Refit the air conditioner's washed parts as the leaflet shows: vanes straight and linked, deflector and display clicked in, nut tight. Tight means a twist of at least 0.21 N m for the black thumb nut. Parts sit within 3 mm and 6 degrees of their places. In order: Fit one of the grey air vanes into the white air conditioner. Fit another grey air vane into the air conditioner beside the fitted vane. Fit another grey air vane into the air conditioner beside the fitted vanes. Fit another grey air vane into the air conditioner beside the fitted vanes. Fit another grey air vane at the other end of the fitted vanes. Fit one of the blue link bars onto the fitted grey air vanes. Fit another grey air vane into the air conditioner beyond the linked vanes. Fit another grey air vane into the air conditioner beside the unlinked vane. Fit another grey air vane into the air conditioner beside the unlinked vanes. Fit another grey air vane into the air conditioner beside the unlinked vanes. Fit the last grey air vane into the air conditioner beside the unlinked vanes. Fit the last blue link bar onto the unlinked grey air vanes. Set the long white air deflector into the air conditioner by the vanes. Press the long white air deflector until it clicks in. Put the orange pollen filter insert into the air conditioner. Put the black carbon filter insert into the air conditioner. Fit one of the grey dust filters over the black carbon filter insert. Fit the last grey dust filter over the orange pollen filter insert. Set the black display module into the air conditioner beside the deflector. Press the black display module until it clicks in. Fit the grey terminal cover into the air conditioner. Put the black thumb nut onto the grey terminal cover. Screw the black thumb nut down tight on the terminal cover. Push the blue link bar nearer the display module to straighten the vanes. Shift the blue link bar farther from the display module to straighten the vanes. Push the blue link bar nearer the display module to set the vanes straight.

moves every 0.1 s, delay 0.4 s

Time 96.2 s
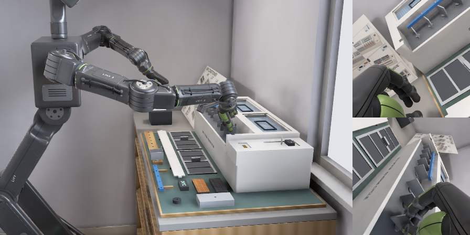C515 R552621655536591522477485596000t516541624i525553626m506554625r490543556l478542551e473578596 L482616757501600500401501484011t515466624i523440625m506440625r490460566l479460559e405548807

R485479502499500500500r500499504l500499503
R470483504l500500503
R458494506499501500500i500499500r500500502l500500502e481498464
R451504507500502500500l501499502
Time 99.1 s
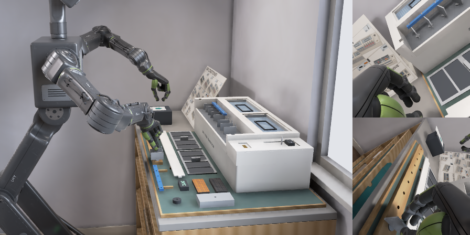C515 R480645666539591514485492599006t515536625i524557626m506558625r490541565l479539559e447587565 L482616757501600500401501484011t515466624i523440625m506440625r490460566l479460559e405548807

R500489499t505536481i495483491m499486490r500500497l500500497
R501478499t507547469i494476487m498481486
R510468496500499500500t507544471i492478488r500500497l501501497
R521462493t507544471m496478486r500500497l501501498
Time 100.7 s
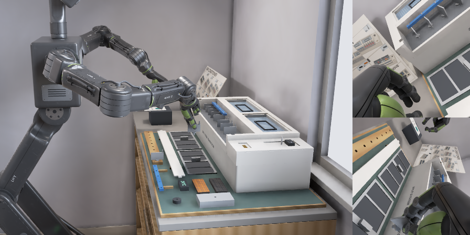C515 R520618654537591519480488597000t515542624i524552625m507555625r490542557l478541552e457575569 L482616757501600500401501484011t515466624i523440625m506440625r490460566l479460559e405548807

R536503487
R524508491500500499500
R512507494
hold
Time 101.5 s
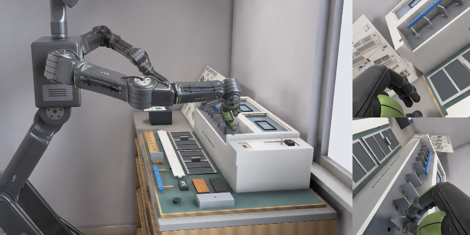C515 R553616644535591523477485596000t515542624i524552625m507555625r490543556l478541551e473574593 L482616757501600500401501484011t515466624i523440625m506440625r490460566l479460559e405548807

R499498500500507500500
R498499500500509500500
R498499500500508499500t510543471i493476487m497477485l500501499
R498500500500506499500
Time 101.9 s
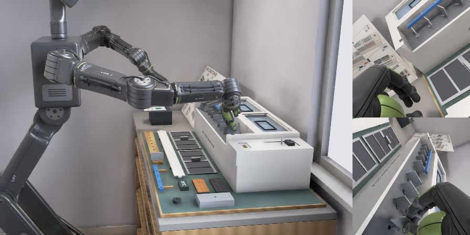C515 R554617643536591521478486597000t515542624i524552625m507555625r490543556l478541551e473574592 L482616757501600500401501484011t515466624i523440625m506440625r490460566l479460559e405548807

hold
hold
hold
R499503499501499500500
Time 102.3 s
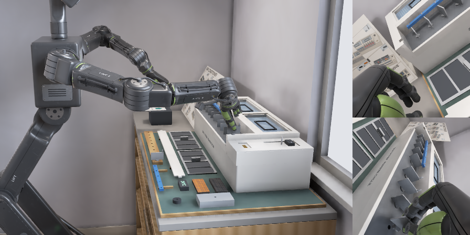C515 R554616643539591517490486598000t515542624i524552625m507555625r490543556l478541551e470575587 L482616757501600500401501484011t515466624i523440625m506440625r490460566l479460559e405548807

R498506499501498500500
R498507500
R499505500
hold
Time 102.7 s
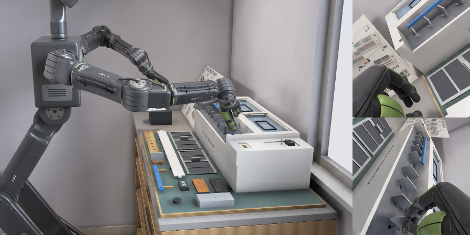C515 R554617643539591516492486599000t515542624i524553625m507554625r490543555l478542551e469575586 L482616757501600500401501484011t515466624i523440625m506440625r490460566l479460559e405548807

R499500500
hold
hold
R499500499t508534481i495481491m498482489
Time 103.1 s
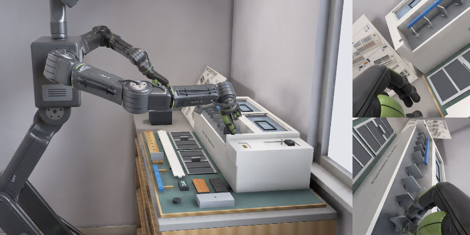C515 R554620643539591517491485598000t515542624i524553625m507554625r490543555l478542551e469577587 L482616757501600500401501484011t515466624i523440625m506440625r490460566l479460559e405548807

R498502499t503512496i498493498m499494497
Rt500499500i500501500m500501500
R499500500t500497500i500502500m500503500
Rt500496500i500505500m501505500
R499498500t500492499i500507499m500508500r500500503l501498503
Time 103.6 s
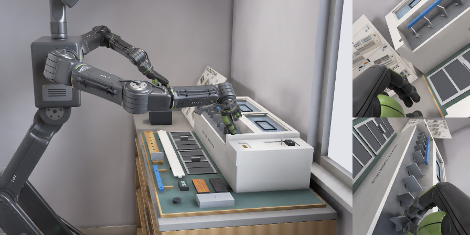C515 R554620643539591517491485598000t515542624i524553626m507554625r490543555l478542551e470577587 L482616757501600500401501484011t515466624i523440625m506440625r490460566l479460559e405548807

R499489500t500493500i500505499m500505500r500499504l500499503e502492500
R496480500t500496500m500501500r500498507l501498506
R484478502m500498500r500499504l500499503
R470483505r500500504l501498503
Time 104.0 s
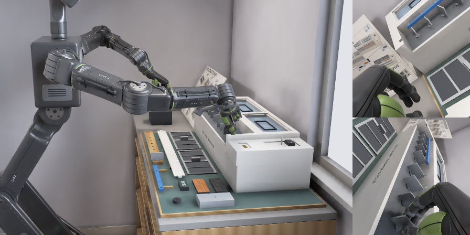C515 R554621643539591517491485598003t515539624i524556626m507558625r490543555l478542551e469577588 L482616757501600500401501484011t515466624i523440625m506440625r490460566l479460559e405548807

R458494507499499500500r500500502l501499503
R452505509r500500502e479498471
R450511510499499500500r500500502
R451512510499498500500
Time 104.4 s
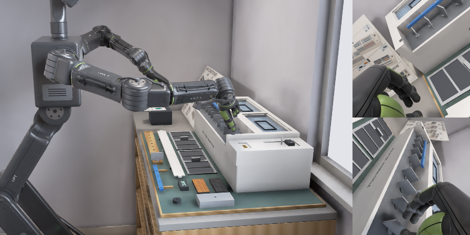C515 R551615644539591517491485598014t515532624i524561625m507562625r490541562l478540556e468574584 L482616757501600500401501484011t515466624i523440625m506440625r490460566l479460559e405548807

R451514510r500499501l500500501
R451516510500499500500r500499501
R452517509499498500500
R453518509
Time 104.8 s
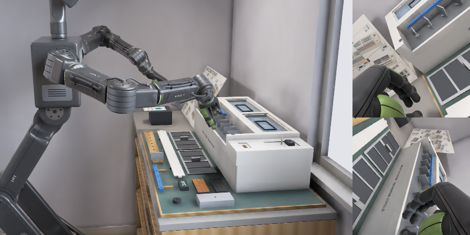C515 R532616647539591516490487599013t515532624i524561625m507561625r490541565l479539559e458573570 L482616757501600500401501484011t515466624i523440625m506440625r490460566l479460559e405548807

R453519509499499500500
R454520509499499500500e488499491
R456523509499498500500
R459524508
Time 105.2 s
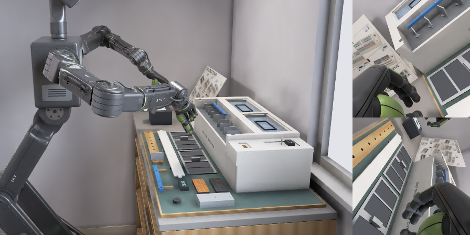C515 R511623651539591515487489599013t515532624i524561625m507561625r490540566l479539560e450574562 L482616757501600500401501484011t515466624i523440625m506440625r490460566l479460559e405548807

R469522506499499500500
R482518503
R492510501
R497503500
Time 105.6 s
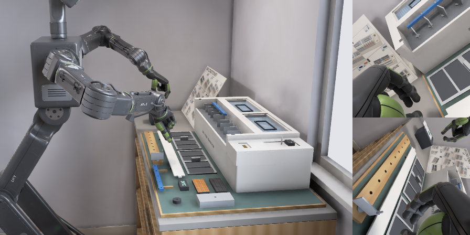C515 R491632654539591514486491599013t515532624i524561625m507561625r490540566l479539560e444575558 L482616757501600500401501484011t515466624i523440625m506440625r490460566l479460559e405548807

hold
hold
R498507500
R498514500t500504500i500496500m500496500
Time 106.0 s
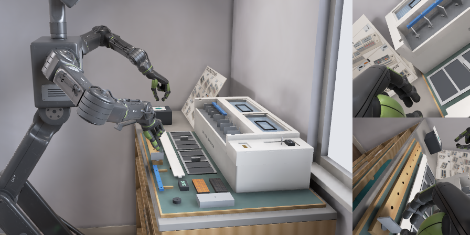C515 R482640656539591514485492598013t515532624i524561625m507561625r490540566l479539560e442578558 L482616757501600500401501484011t515466624i523440625m506440625r490460566l479460559e405548807

R499516500
R499514500t500504500i500496500m500496500
R499508500t500504500i500496500m500495500
Ri500496500
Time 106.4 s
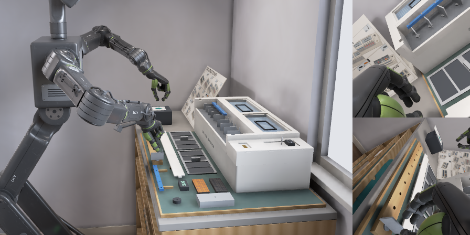C515 R482643656539591514485492598013t515533624i524561625m507561625r490540566l479539560e442578558 L482616757501600500401501484011t515466624i523440625m506440625r490460566l479460559e405548807

R499499500t500504500i500495500m500495500
R499498500t500500499i500498500m499500500
R499489499t502517493i498493497m499493496r500500499l500501499
R502478498501500500500t505534482i496485492m498485490r500500497l501500497
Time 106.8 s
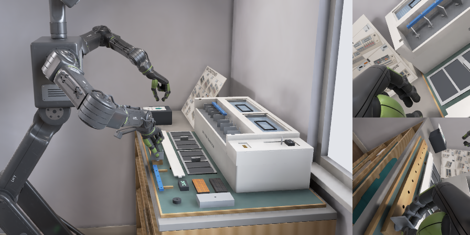C515 R482648656539591514485492598002t515538624i524556625m507555625r490540566l479539560e443581559 L482616757501600500401501484011t515466624i523440625m506440625r490460566l479460559e405548807

R511467496t507543473i495480488m498479486l501500497
R521461493r500500497l501500497
R532463488501501500500i495480489r500500497l500500497
R540469485t507540475i495479489r500500497
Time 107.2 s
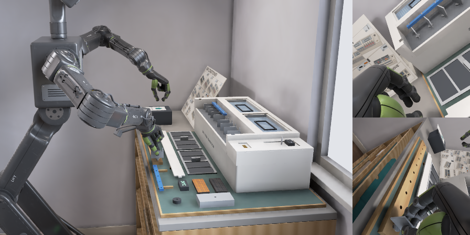C515 R482645656539591514485491598000t515540623i524553625m506553625r490540565l479539559e442580559 L482616757501600500401501484011t515466624i523440625m506440625r490460566l479460559e405548807

R544474484501501501500i496478489r500500497l500500498
R546477483501501501500m498479486r500500497l500501498
R546480482501502500500
R547482482501502500500
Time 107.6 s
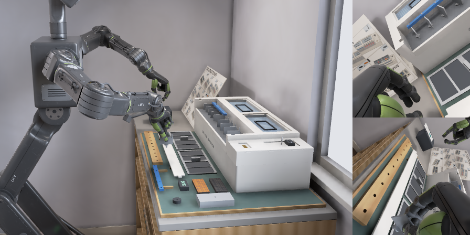C515 R493630652539591515486490598000t515542623i523553625m506553625r491540561l479539555e443574557 L482616757501600500401501484011t515466624i523440625m506440625r490460566l479460559e405548807

R548485482t506539475i496477488r499501499l500501499e518499514
R548486482501501500500e522499518
R549487482e523500521
R549490482501502500500r500501499l500501499e526502526
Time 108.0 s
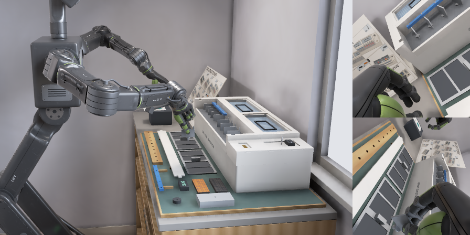C515 R514620645539591516488488599000t515542623i523554625m506553625r491540558l479540553e447572560 L482616757501600500401501484011t515466624i523440625m506440625r490460566l479460559e405548807

R550494481e527501531
R548497482
R536503486500501499500r500502499
R523508491
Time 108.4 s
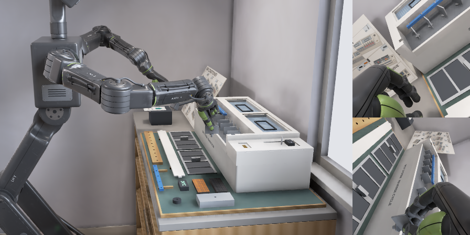C515 R535615638538591517489486598000t515542623i522554625m506553625r490541557l478541552e456572568 L482616757501600500401501484011t515466624i523440625m506440625r490460566l479460559e405548807

R510507494
R502501498499501500500
hold
hold
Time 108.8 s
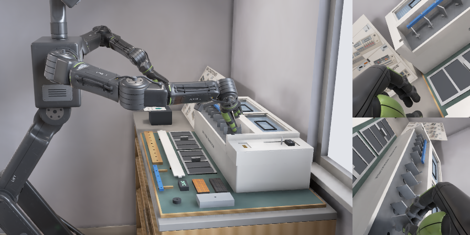C515 R554615631538591518490485598000t515542623i522554625m506553625r490542556l478542551e468573582 L482616757501600500401501484011t515466624i523440625m506440625r490460566l479460559e405548807

R499498499500498500500
R499498499499495500500
R499498500499492501500
R499498501499490501500
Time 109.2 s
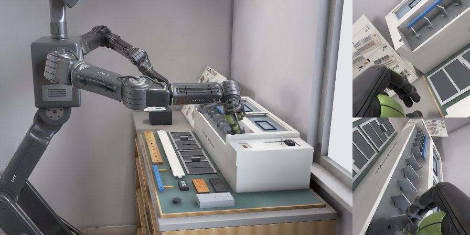C515 R556616631538591517490485598000t515542623i522554625m506553625r490543556l478542551e470573586 L482616757501600500401501484011t515466624i523440625m506440625r490460566l479460559e405548807

R499499500499491501500t505538476m498478486
R498500500499493500500
hold
R497499500499499500500
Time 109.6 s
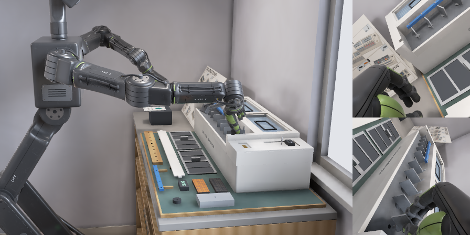C515 R556616630536591520482486597000t515542623i522554625m506553625r490543556l478542551e472572590 L482616757501600500401501484011t515466624i523440625m506440625r490460566l479460559e405548807

hold
hold
hold
hold
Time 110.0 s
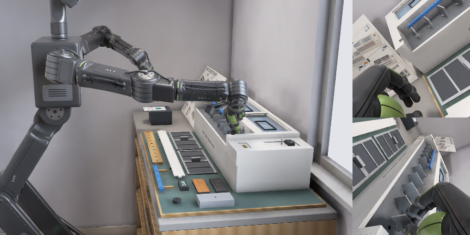C515 R556617631534592522473487596000t515542623i522553625m506553625r490543556l478542551e475570598 L482616757501600500401501484011t515466624i523440625m506440625r490460566l479460559e405548807

hold
R498498501
hold
R497499500
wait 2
